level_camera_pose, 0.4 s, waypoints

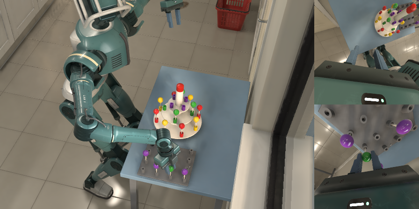R 84 1498 1058, 18 98 -1, 68 -12 72, 26. L 109 1223 1723, 18 91 -38, -72 -15 -68, 44. Base. Camera 1577, 1 72 69, 100 -2 0
R521874514518598499568488572026 L527806681518591462428485432044 B500500500

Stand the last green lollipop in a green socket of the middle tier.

R521864516518598499568488572001
